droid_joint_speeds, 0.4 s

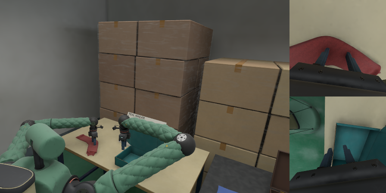R joints 142 57 -125 128 -63 84 -31, 566 -265 180, -1 0 -100, 100 2 -1, 34. L joints 96 36 -94 98 94 -89 13, 806 109 16, 0 0 -100, -74 -67 0, 54. Torso joints 444. Base. Camera -570 -637 926, 94 19 -28, 21 -98 5

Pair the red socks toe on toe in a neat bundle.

[0.00, 0.00, 0.00, -0.01, 0.00, 0.00, 0.00, 0.69, -0.01, 0.00, 0.00, 0.00, -0.01, 0.00, 0.00, 0.73, -0.001, 0.000, 0.000, 0.000]
